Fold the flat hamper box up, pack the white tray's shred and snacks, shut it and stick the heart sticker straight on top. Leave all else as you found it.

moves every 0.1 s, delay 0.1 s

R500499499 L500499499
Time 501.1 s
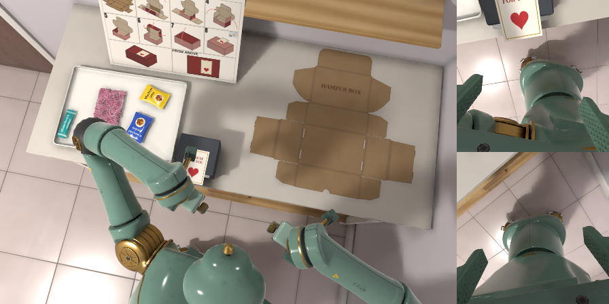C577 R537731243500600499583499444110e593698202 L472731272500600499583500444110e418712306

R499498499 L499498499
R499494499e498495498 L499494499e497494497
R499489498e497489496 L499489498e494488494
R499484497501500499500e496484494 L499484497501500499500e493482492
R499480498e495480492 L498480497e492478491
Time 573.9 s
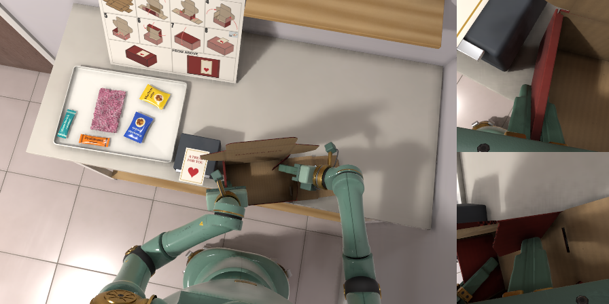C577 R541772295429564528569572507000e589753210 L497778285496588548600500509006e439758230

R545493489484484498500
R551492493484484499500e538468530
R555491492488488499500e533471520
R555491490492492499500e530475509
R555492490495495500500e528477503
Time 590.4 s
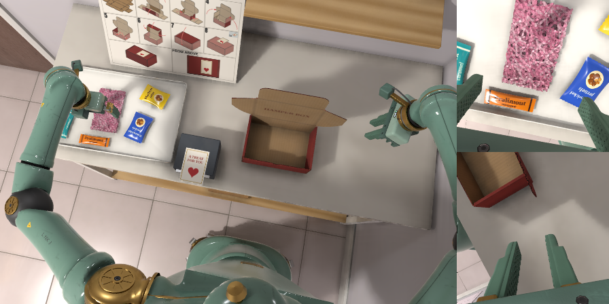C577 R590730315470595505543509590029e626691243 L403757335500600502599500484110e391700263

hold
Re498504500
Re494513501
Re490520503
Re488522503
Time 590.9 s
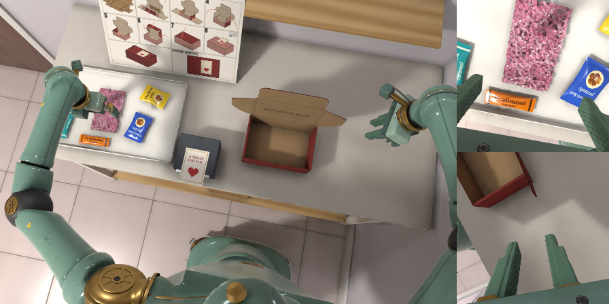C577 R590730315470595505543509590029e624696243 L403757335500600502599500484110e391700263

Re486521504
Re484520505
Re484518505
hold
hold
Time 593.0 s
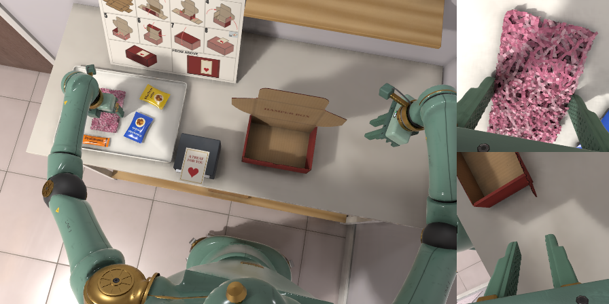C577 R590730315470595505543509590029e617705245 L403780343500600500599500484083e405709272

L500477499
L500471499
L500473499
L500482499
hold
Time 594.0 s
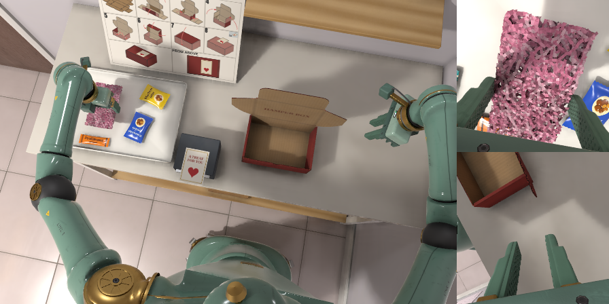C577 R590730315470595505543509590029e617705245 L412765340500600501594501466083e399706268

L563484476499528500500
L563488476499525499500
L564489476499523499500
L564490477499521499500
L565490478499519500500
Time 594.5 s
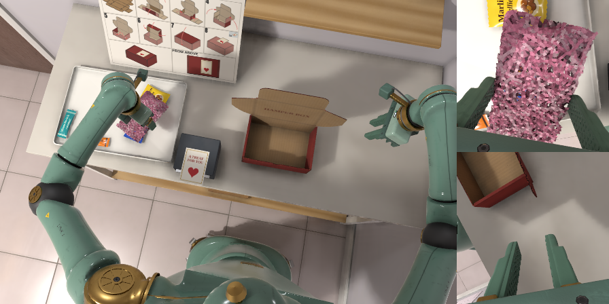C577 R590730315470595505543509590029e617705245 L441758329500600501573501432083e401708269

L565491479499517500500
L565491480499516500500
L564491482500516499500e535507520
L565490483500516499500e540507520
L565491485500515500500e545504521
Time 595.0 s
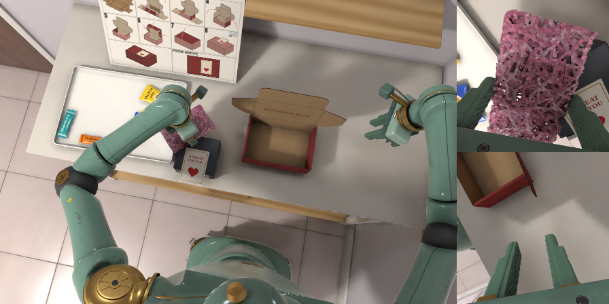C577 R590730315470595505543509590029e617705245 L475754319500600500549500413083e418711279

L565490487500515500500e549500520
L565492489500515500500e553499517
L566493490500516499500e557499513
L567496492500519499500e560500507
L566499494500521499500e562501500
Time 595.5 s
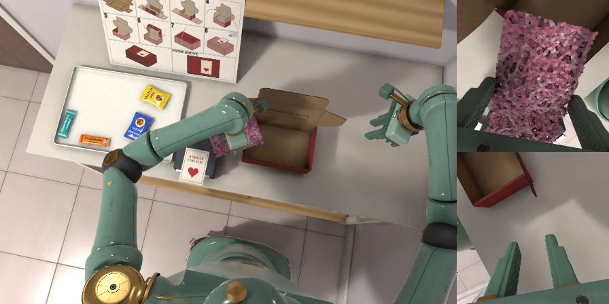C577 R590730315470595505543509590029e617705245 L509749314500600500523500403083e447710288

L563508495501524499500e562505492
L557519496501526499500e557509485
L538535499501520499500
L520546502501511499500
L506548504502504499500
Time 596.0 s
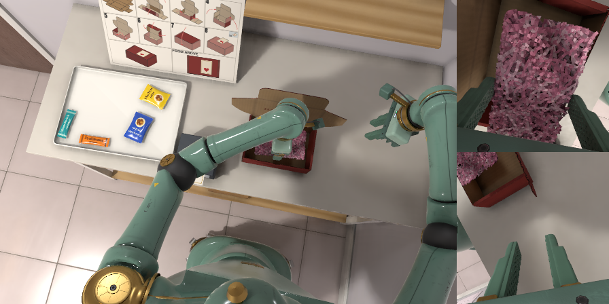C577 R590730315470595505543509590029e617705245 L537762312499600499483499401083e472715281

L500544503
L498536502501500499500
L498528501501500499514
L499517501501500499507
L499507500500500500500
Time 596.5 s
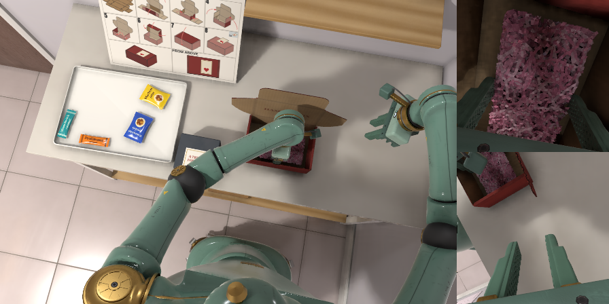C577 R590730315470595505543509590029e617705245 L537778312500600500482500402097e474719277

L499500500500500500500
hold
hold
hold
L500479500
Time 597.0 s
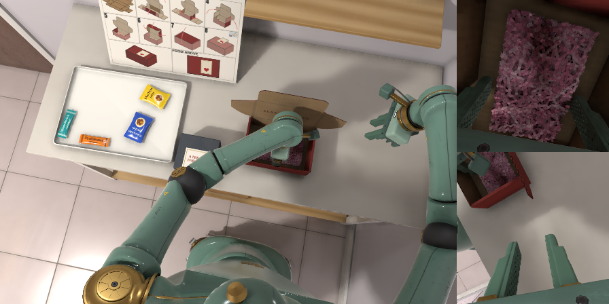C577 R590730315470595505543509590029e617705245 L537779313500600500482500402090e474719277

L499458499
L496445499500501500500
L488446498499503500497
L468457497499505500500
L447472497499507501500
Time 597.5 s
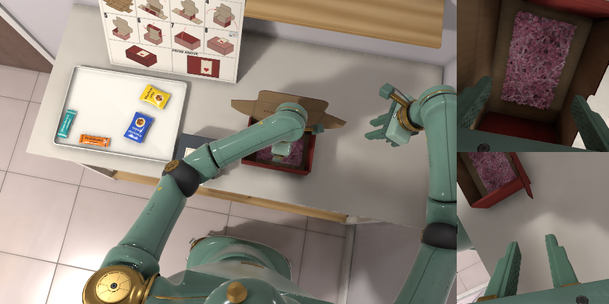C577 R590730315469595505543509590029e617705245 L534757312501600500479501402087e465715283

L435485500499507501500
L432492504499507501500
L433497508499506501500
L434501512500505501500e448503490
L434505518500504501497e455505486
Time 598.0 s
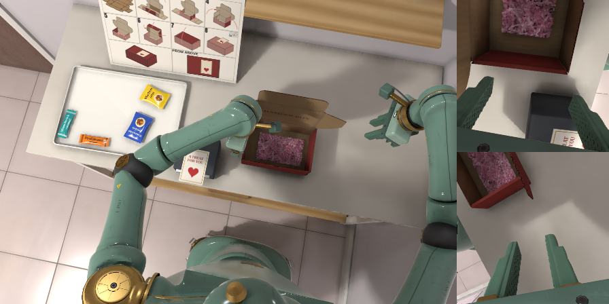C577 R590730315470595505543509590029e617705245 L501751315501600501468501405087e435715283

L435508523500504501500e461504485
L438509528500504501500e469503486
L441511531500504501500e478503488
L444512535500503501500e487502492
L445513538500503501500e494501496
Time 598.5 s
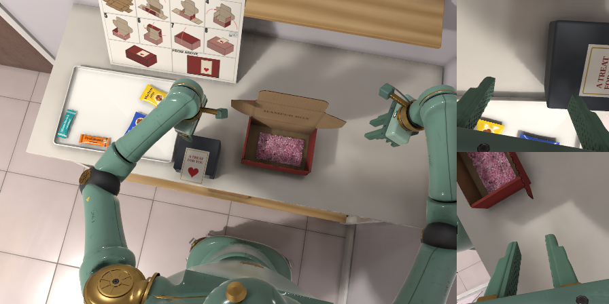C577 R590730315470595505543509590029e617705245 L469756328501600500461500408084e420717276

L448514541501503501500
L449514542501502501497
L452513543502502501497
L456512541
L467508531
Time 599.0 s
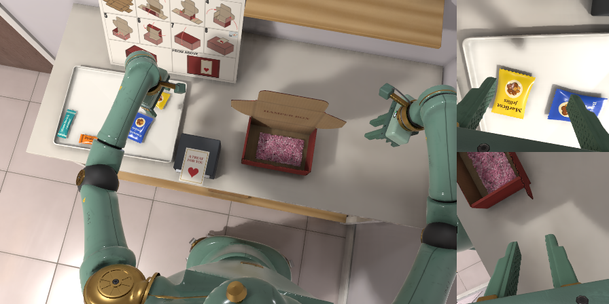C577 R590730315470595505543509590029e617705245 L443764350501600499457499410081e424712282

L479504520
L490501510
L497500504501501501500
hold
hold
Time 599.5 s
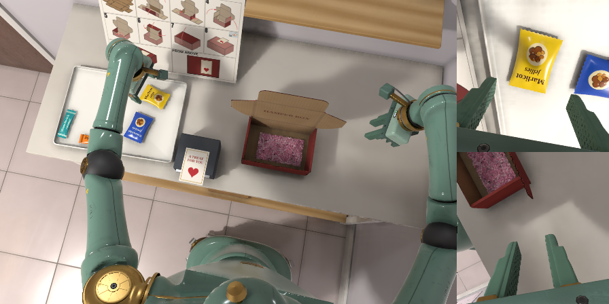C577 R590730315470595505543509590029e617705245 L436766357500600499456500410081e427708285

L507516497501501500492
L513531494500502500491
L511535495500502500500
L505529498
L501517499
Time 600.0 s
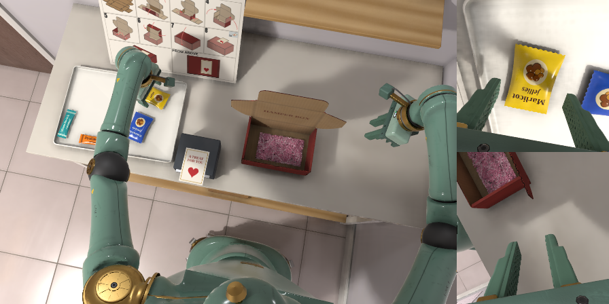C577 R590730315470595505543509590029e617705245 L439777355500600500454500411072e431711285

hold
hold
L500499500500500500467
hold
hold
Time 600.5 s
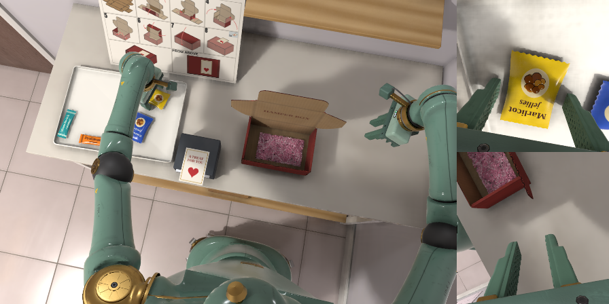C577 R590730315470595505543509590029e617705245 L440780355500600500454500411055e432711285

hold
L500497500
L500487499
L500477499
L500472499
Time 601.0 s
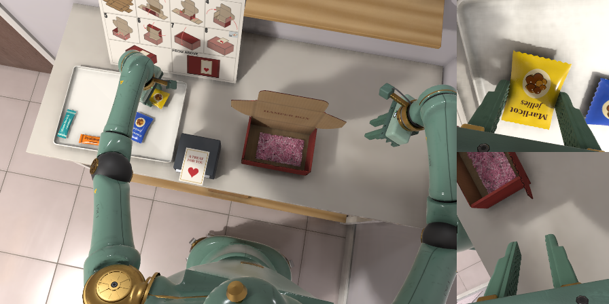C577 R590730315470595505543509590029e617705245 L440774355500600500454500411054e429711284

L499473499
L500482499
hold
hold
hold
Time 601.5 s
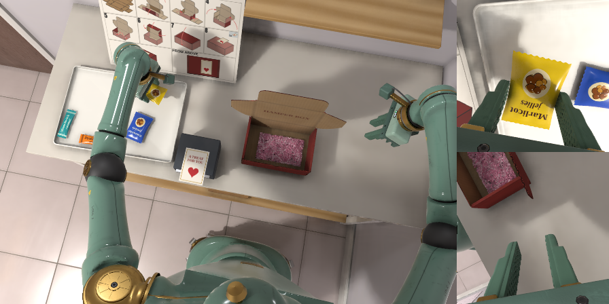C577 R590730315470595505543509590029e617705245 L440768355500600500454500411054e427710284

L522491486500486500500
L544482472500472499500
L554480462499468499500
L553483461498470499500
L554486460498472499500
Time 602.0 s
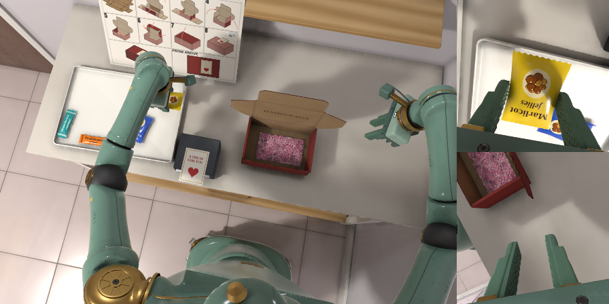C577 R590730315470595505543509590029e617705245 L459761342500600501493501400054e427718278

L555487460498473499500
L556488461498474499500
L557488463498474499500
L558489466499474499500
L559489467499474499500
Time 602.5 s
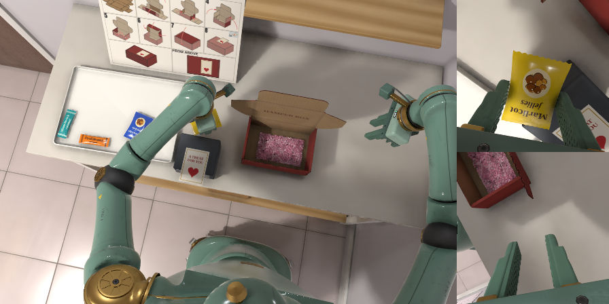C577 R590730315470595505543509590029e617705245 L488755324500600501540501408054e432718280

L561489470499474499500
L563490474499473499500e541490513
L565491479499471499500e549490510
L566493482499470499500e554489506
L567496488499469499500e558488501
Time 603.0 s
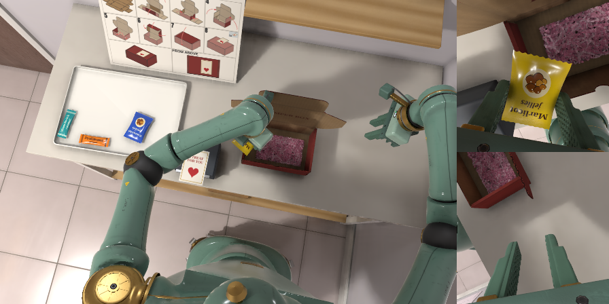C577 R590730315470595505543509590029e617705245 L520750312499600500579501439054e454712286

L565502493500469499500e559490495
L557514496501471499500
L544527498501475499500
L526541501501484498500
L510549503
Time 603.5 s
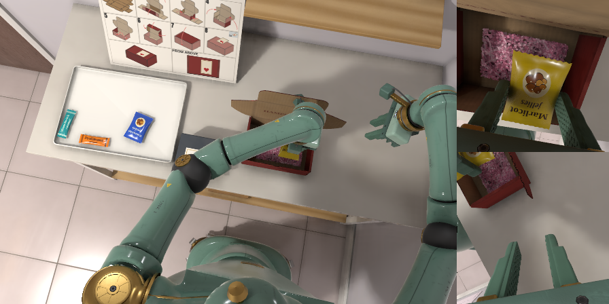C577 R590730315470595505543509590029e617705245 L546760310499600499598501480054e480710281

L502541503
L500526502
L500518501
L499516500501500500514
L499511499501500500509
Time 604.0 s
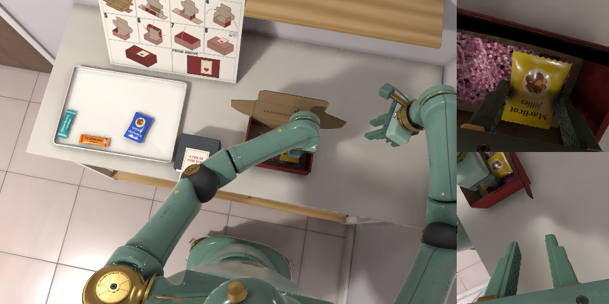C577 R590730315470595505543509590029e617705245 L546775310500600500598500481057e482714277

hold
hold
hold
hold
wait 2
L500479500
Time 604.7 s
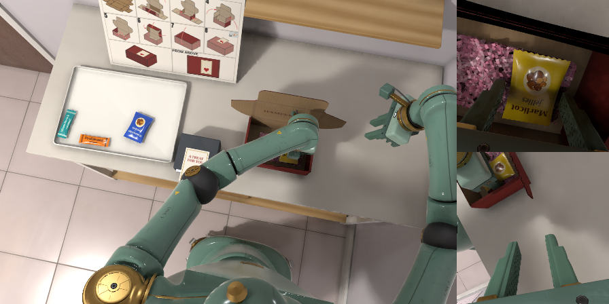C577 R590730315470595505543509590029e617705245 L546776310500600500598500481063e482715277

L498458500500500500503
L491447501
L480449503499501500503
L461463507
L444478509499502501503
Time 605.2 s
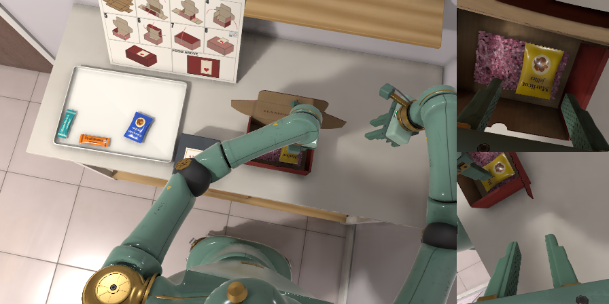C577 R590730315470595505543509590029e617705245 L541755311501600501598499480069e471711283

L434490509
L432495508499502501500
L432500507499503501500
L432502507500503501504
L432503507500503501500e444504488
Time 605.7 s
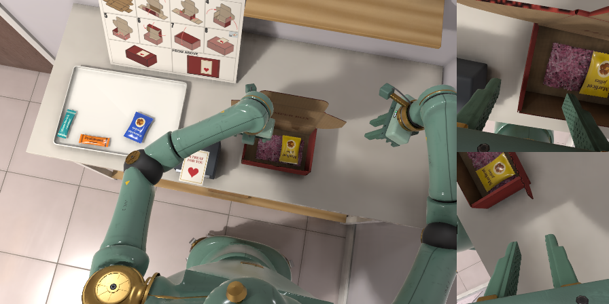C577 R590730315470595505543509590029e617705245 L507752316501600501597500476076e439713285

L432504506499504501500e447504483
L432506505499504501500e449503480
L433507505500504501504e452501477
L432509505500505501500e455500475
L433509505500505501500e459498473
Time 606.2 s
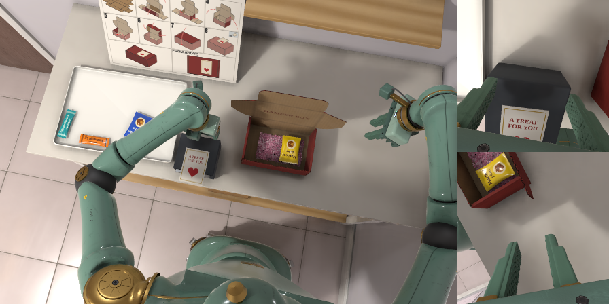C577 R590730315470595505543509590029e617705245 L473755320501600501595500470080e414714274

L433511505500504501500e463498473
L434513505500504501504e468497473
L435516506500504501500e473497474
L438517506501504501500e477497477
L452514505e485498483
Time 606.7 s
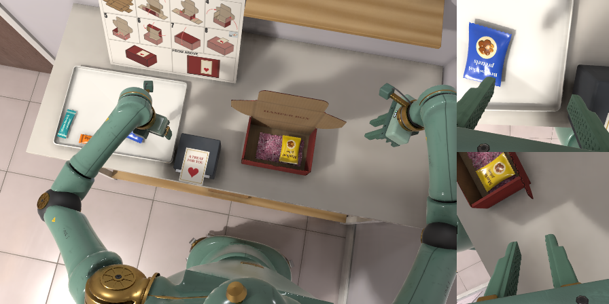C577 R590730315470595505543509590029e617705245 L438762322500600500593500462084e398713261

L469510503
L485505502500501501500
hold
L500499500
hold
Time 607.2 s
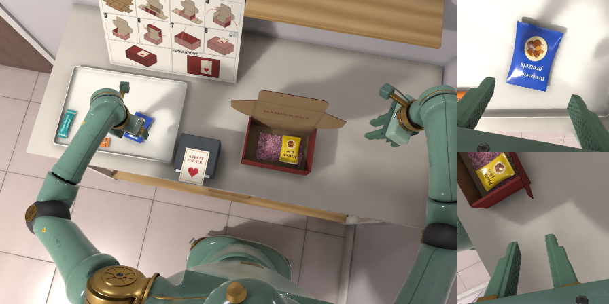C577 R590730315470595505543509590029e617705245 L427766324500600500592500460084e395713258

L501502501500500500492
L502515509
L503529516
L503534514
L501530508501501500500
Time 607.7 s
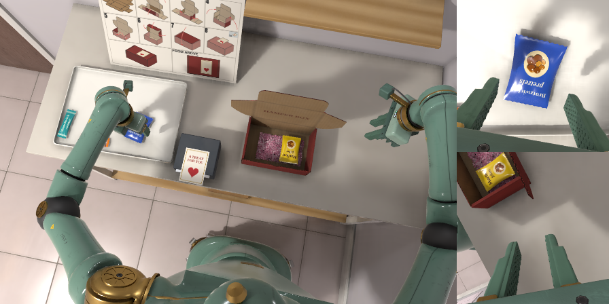C577 R590730315470595505543509590029e617705245 L428776328500600499592500460076e402718261

L500517503
L500506500
hold
L500500500500500500466
hold
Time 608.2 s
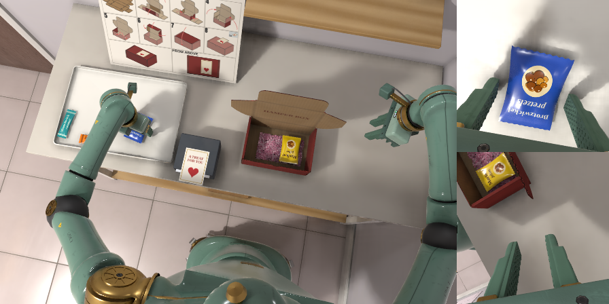C577 R590730315470595505543509590029e617705245 L428780329500600500591500459074e404719261

hold
L500499499
L500497499
L500488499
L500477500
